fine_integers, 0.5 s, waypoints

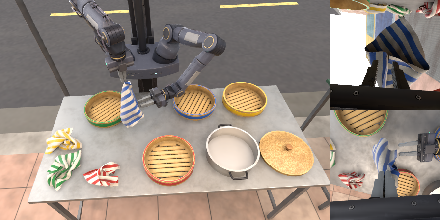R 505 -80 1129, 0 0 -100, -38 92 0, 2. L 471 -18 919, 38 -92 0, 92 38 0, 26. Base. Camera 1286 63 1796, -65 4 -76, 8 100 -2
50498,-7985,112890,-6126,30787,4,156,47095,-1817,91914,9157,13660,-9124,2591,0,0,0

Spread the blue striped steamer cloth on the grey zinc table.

50499,-7974,112895,-6108,30790,5,0,48002,-4099,91933,9151,13671,-9116,2591,-13,16,-1
